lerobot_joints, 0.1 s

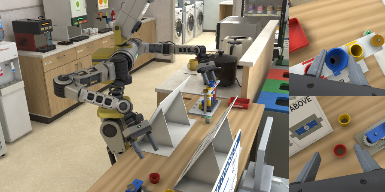R joints 92 136 -109 126 -130 45 46, 222 -592 127, 48 -42 -77, -65 -76 0, 71. L joints 71 45 -69 95 -96 64 -10, 539 126 174, 32 -48 -82, -83 -56 0, 43. Torso joints 467. Base. Camera 334 -1671 804, -10 92 -37, 99 10 -4
{"right_j1.pos": 92.4, "right_j2.pos": 136.4, "right_j3.pos": -108.9, "right_j4.pos": 125.6, "right_j5.pos": -129.8, "right_j6.pos": 45.3, "right_j7.pos": 45.9, "right_grip.pos": 64, "left_j1.pos": 71.5, "left_j2.pos": 45.4, "left_j3.pos": -69.4, "left_j4.pos": 95.5, "left_j5.pos": -96.1, "left_j6.pos": 63.5, "left_j7.pos": -10.3, "left_grip.pos": 39, "t1.pos": 467.4, "forward.pos": 0.0, "left.pos": 0.0, "turn_left.pos": 0.0}

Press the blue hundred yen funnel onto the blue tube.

{"right_j1.pos": 92.4, "right_j2.pos": 136.2, "right_j3.pos": -108.9, "right_j4.pos": 125.6, "right_j5.pos": -129.8, "right_j6.pos": 45.5, "right_j7.pos": 46.0, "right_grip.pos": 64, "left_j1.pos": 70.9, "left_j2.pos": 45.2, "left_j3.pos": -69.7, "left_j4.pos": 94.9, "left_j5.pos": -96.3, "left_j6.pos": 63.0, "left_j7.pos": -10.7, "left_grip.pos": 30, "t1.pos": 467.2, "forward.pos": 0.0, "left.pos": 0.0, "turn_left.pos": 0.0}
